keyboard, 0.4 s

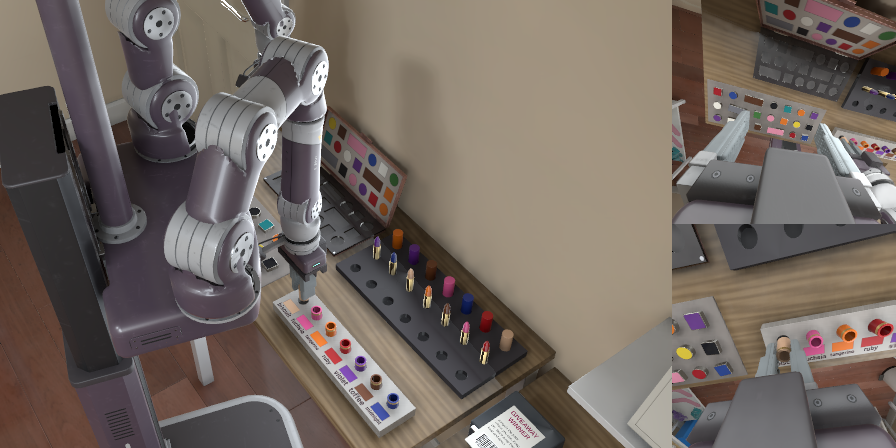R -71 1196 1020, 0 100 -1, 57 -1 -82, 20. L -119 1007 1311, 1 100 0, 64 0 -77, 94. Base. Camera 1260, 0 71 71, 100 1 0

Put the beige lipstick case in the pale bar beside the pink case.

R> a1 f1 x8
